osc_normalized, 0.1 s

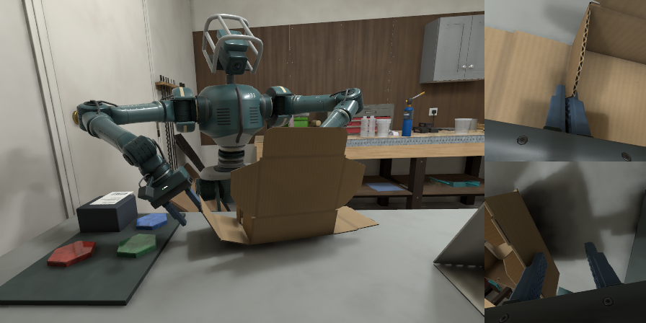R 463 -245 73, 3 51 -86, -19 -84 -51, 51. L 510 115 20, 47 -9 -88, -7 -100 7, 3. Base. Camera 1067 -289 331, -93 29 -20, 31 95 -4

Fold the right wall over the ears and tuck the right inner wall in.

[0.030, 0.079, 0.020, 0.020, -0.029, 0.046, -0.08, 0.000, -0.001, 0.000, 0.030, 0.001, -0.006, 1.00, 0.000, 0.001, 0.001]
